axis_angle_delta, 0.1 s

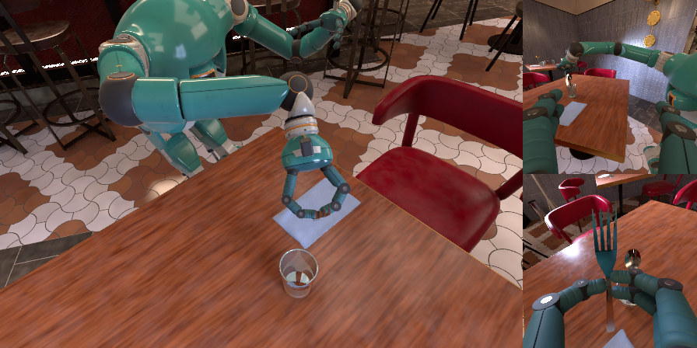R 723 -360 226, 55 -59 -59, -78 -62 -11, 3, tips 0 -12 129, 12 8 130, -12 9 131. L 447 173 291, -7 -99 -7, -100 7 -1, 126, tips 0 75 145, 12 -74 147, -12 -74 147. Camera 820 -637 659, -41 54 -74, 83 55 -7

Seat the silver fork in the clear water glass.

right position: 0.6 -1.9 0.5; rotation: -0.74 -0.28 0.61 9.1; gripper: 0.0; thumb: 0.0 0.2 -0.1; index: 0.0 -0.2 -0.1; middle: 0.0 -0.2 -0.1
left position: 0.0 0.0 0.0
